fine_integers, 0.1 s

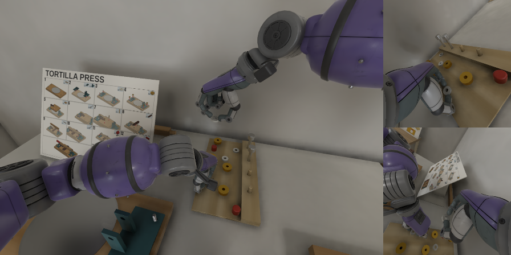R 549 56 202, 1 0 -100, 32 95 0, 7, tips 18 31 106, 18 62 108, 6 44 65, -10 42 57. L 503 64 2, 0 0 -100, -95 32 0, 14, tips 17 -26 106, 18 -67 108, 6 -43 74, -10 -40 66. Base. Camera 178 22 446, 78 20 -59, 25 -97 0
54878,5620,20200,5119,30935,-23,706,1804,3103,10637,1832,6180,10787,621,4439,6457,-1038,4223,5677,50322,6390,182,-18335,25488,-61,1433,1719,-2580,10604,1755,-6699,10753,609,-4327,7400,-991,-4021,6605,0,0,0

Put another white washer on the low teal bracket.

54877,5609,20179,5119,30935,-24,282,1768,3295,10497,1820,5844,10603,622,4447,6458,-1035,4186,5743,50309,6394,108,-18335,25494,-38,936,1717,-2922,10603,1751,-6214,10752,607,-4321,7403,-990,-3991,6631,-20,13,1
